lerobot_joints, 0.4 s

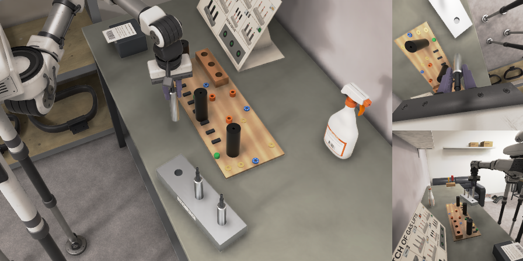R joints -53 109 77 125 67 89 27, 599 -89 254, 0 1 -100, -98 20 0, 23. Torso joints 658. Base. Camera 318 -953 1209, 23 58 -78, 91 -42 -4
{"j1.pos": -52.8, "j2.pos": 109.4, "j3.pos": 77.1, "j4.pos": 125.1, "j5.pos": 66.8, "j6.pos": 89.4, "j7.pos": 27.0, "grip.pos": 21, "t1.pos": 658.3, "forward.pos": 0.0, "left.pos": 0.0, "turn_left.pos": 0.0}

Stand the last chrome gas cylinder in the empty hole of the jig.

{"j1.pos": -38.1, "j2.pos": 107.7, "j3.pos": 80.6, "j4.pos": 128.0, "j5.pos": 70.2, "j6.pos": 86.8, "j7.pos": 10.5, "grip.pos": 0, "t1.pos": 658.4, "forward.pos": 0.0, "left.pos": 0.0, "turn_left.pos": 0.0}
